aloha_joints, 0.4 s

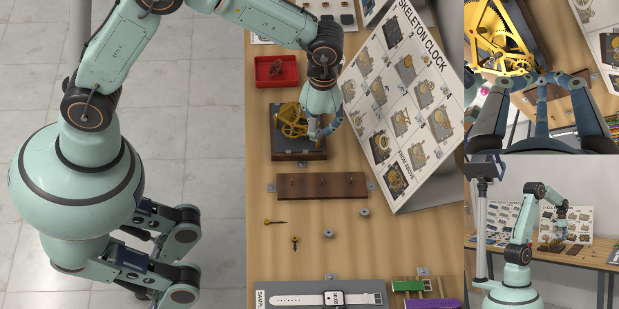R joints 9 14 93 2 61 48, 473 -72 81, -1 -1 -100, 54 -84 0, 13, tips 0 -15 146, 12 8 146, -12 8 146. Torso joints 148. Base. Camera 302 -1231 1315, -2 66 -75, 100 -2 -4
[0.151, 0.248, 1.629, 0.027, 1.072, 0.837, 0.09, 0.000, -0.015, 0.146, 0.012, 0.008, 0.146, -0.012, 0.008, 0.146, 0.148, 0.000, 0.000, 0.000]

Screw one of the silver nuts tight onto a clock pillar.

[0.151, 0.247, 1.627, 0.027, 1.076, 1.796, 0.00, 0.000, -0.001, 0.139, -0.005, -0.002, 0.136, 0.002, -0.005, 0.136, 0.148, 0.000, 0.000, 0.000]
